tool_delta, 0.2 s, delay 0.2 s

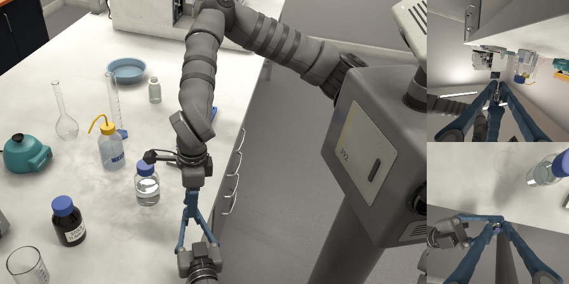R -18 716 581, 0 100 -1, -12 1 99, 24. L -18 755 589, -19 0 98, -98 0 -19, 2. Camera 860, 3 66 75, 100 -5 0

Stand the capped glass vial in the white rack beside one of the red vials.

R500501502500500482476 L500500500500500500498
